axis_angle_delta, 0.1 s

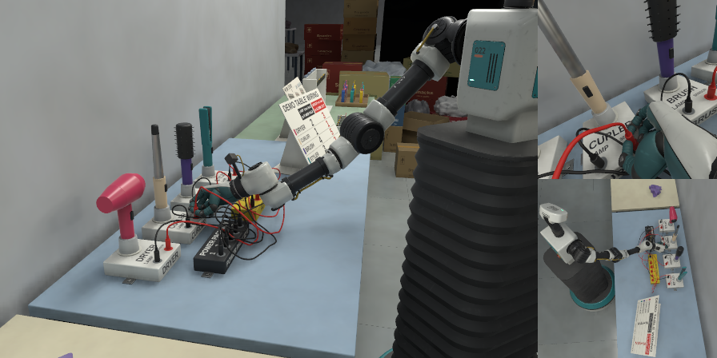R 679 -385 845, 78 15 -61, 17 -99 -3, 0, tips 17 36 104, 19 56 107, 6 45 63, -10 42 54, -22 42 50. Base. Camera 1016 751 1379, -43 -84 -34, -89 45 0

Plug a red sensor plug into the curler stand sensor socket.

position: -0.8 0.2 -1.6; rotation: 0.03 0.97 0.22 2.3; gripper: 0.0; thumb: 0.4 2.0 -1.1; index: 0.5 -1.8 -1.3; middle: 0.0 0.0 -0.1; ring: 0.0 0.1 0.2; little: 0.1 0.0 0.0
base: 0.0 0.0 0.0
